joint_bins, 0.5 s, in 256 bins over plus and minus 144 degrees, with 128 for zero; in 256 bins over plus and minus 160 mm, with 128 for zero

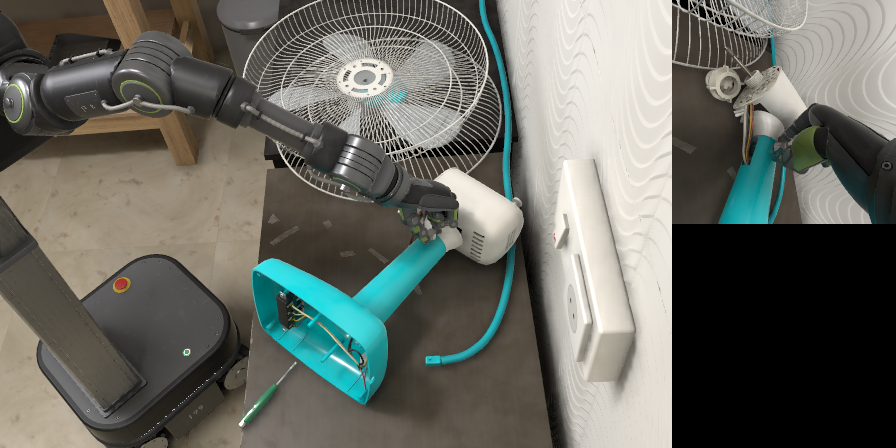R joints 140 50 -41 60 26 -27 -76, 397 -661 105, -15 -30 -94, 97 -22 -9, 4, tips 15 35 113, 20 61 112, 7 50 66, -12 46 60, -26 44 55. Torso joints 708. Camera -128 -1172 1102, 34 51 -79, 72 -69 -13

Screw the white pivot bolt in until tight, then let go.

109 114 115 126 138 122 185 0 128 129 128 128 127 128 128 128 125 128 128 126 128 128 127 128
